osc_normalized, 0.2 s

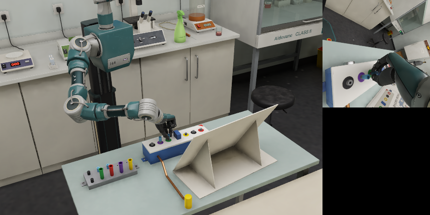R 555 -32 93, 24 18 -95, -53 85 2, 4, tips 14 36 124, 24 54 125, 6 56 125, -10 43 56, -22 42 51. Base. Camera 1572 -826 968, -70 52 -49, 62 79 -4

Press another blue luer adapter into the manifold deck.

[-0.001, 0.004, 0.030, 0.000, 0.000, 0.000, 1.00, 0.000, 0.000, 0.000, 0.000, 0.000, 0.000, 0.000, 0.000, 0.000, 0.000, 0.000, 0.000, 0.000, 0.000, 0.000, 0.000, 0.000, 0.000]
